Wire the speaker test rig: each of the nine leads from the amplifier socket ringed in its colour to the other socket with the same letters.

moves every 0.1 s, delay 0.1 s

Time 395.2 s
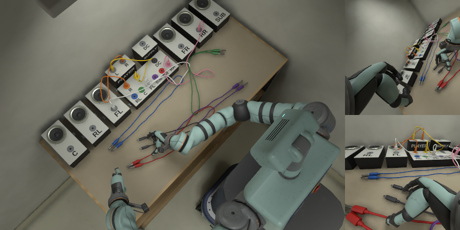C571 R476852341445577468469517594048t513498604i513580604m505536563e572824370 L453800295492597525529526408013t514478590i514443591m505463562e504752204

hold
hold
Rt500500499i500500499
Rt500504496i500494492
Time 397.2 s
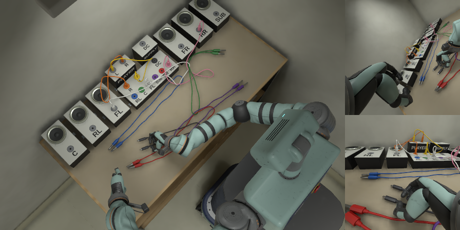C571 R475853341443577471469512594005t515526590i515551591m505536563e572824369 L453800295492596525529526408013t514478590i514443591m505463562e504752204

R501499500501500500500t500501499i500499499
R501499500t500501501i500502501
R501499500501500501500
R501499500
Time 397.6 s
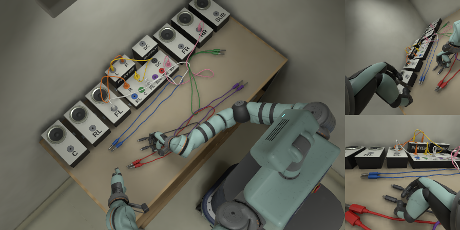C571 R475854341443577472469511594003t514527590i515550591m506536562e572824369 L453800295492596525529526408013t514478590i514443591m505463562e504752204

R501499500501500500500
R501499499
R501500499502500501500
R501502499504500502500
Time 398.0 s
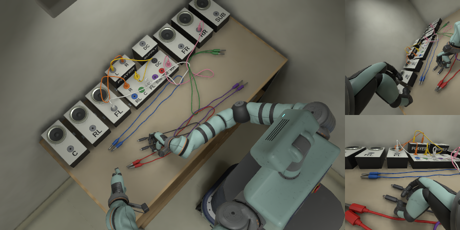C571 R475854341443578473469510595003t515528591i515551592m506536562e572824369 L453800295492596525529526408013t514478590i514443591m505463562e504752204

R500506498506500502500e496496499
R499508497506499502500e494493499
R498506498504499501500e494493498
R497502498e493492498
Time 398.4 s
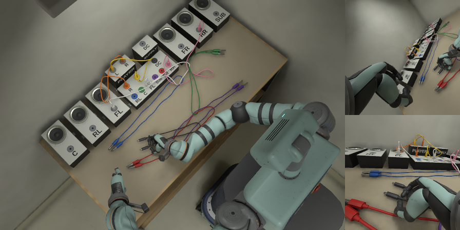C571 R474858340441578479468501595003t515528591i515551592m506536562e570823368 L453800295492596525529526408013t514478590i514443591m505463562e504752204

R497500499e493492499
R498499499t500499500e494492499
R499499499
hold
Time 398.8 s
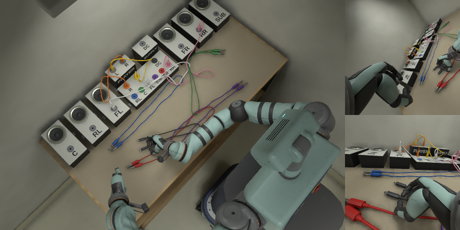C571 R473858340441578479468501595003t515528591i515551592m506536562e568820368 L453800295492596525529526408013t514478590i514443591m505463562e504752204

Rt500499500
hold
Rt500502500i500497500
R501498500t500505500i500495500
Ri500495500
R501498501i501495500
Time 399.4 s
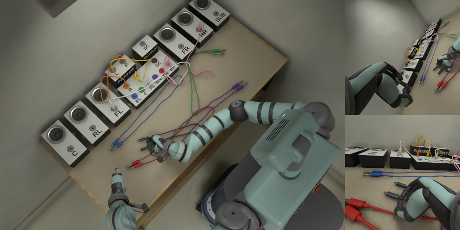C571 R473858340441578479468501595001t515529591i515549592m506536562e568820368 L453800295492596525529526408013t514478590i514443591m505463562e504752204

Rt500503500i500499500
Rt500505497i501494496m499500499
Rt501512493i502488492m500500497
Rt502516489i504483488
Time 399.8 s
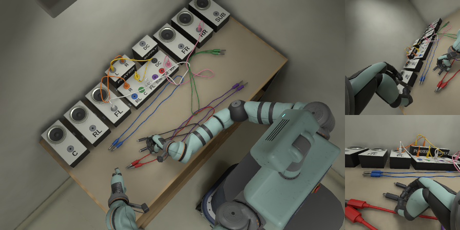C571 R473858340441578479468501595000t515531591i515547592m506536562e568820368 L453800295492596525529526408013t514478590i514443591m505463562e504752204

Rm500500497
Rm500500497
Rt502516489
Rm500500497
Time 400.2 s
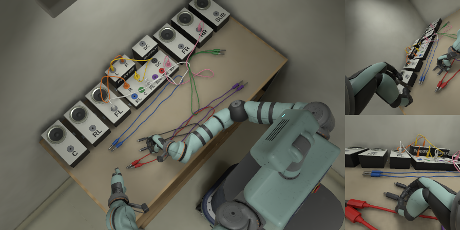C571 R473858340441578479468501595000t515532591i516546592m505536559e568820368 L453800295492596525529526408013t514478590i514443591m505463562e504752204

hold
R501498500
R501496500m500500498
R501494500
R502489500
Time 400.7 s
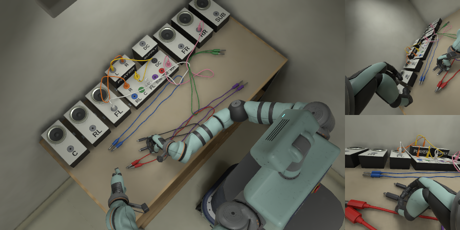C571 R473857340441578479468501595000t515532591i516546592m506537555e568820368 L453800295492596525529526408013t514478590i514443591m505463562e504752204

R502484500500500499500m500501498
R502479504501498498500
R503477508502496496500e497488512
R504477514503493493500
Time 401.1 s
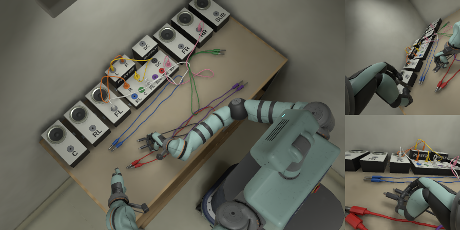C571 R473850341443580479466501594000t515532591i516546592m506537553e568818370 L453800295492596525529526408013t514478590i514443591m505463562e504752204

R505478519504490490500
R506479521505488489500
R506480522506487489500
R506480523507487489500
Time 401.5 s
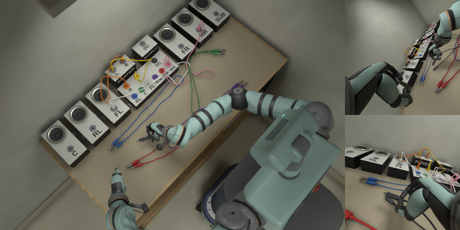C571 R475842349460589477452500587000t515532591i516546592m506538553e567811378 L453800295492596525529526408013t514478590i514443591m505463562e504752204

R506480523507487489500
R506480523508487489500
R506481523509487489500e499477512
R506483522509487490500e500478510
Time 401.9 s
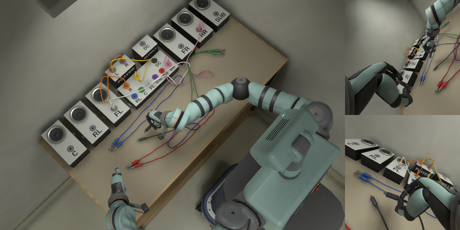C571 R478834360479596482435500576000t515532591i516546592m506538553e568803385 L453800295492596525529526408013t514478590i514443591m505463562e504752204

R506485522509487490500e501483508
R507489522510487491500e501487507
R507493522510487492500
R506493521511487492500
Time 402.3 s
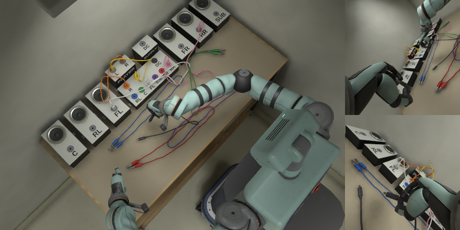C571 R481829370496600494421500561000t515532591i516546592m506538553e568795390 L453800295492596525529526408013t514478590i514443591m505463562e504752204

R507494522512488492500
R508495521512488493500
R507494521512487494500
R507494521512487495500
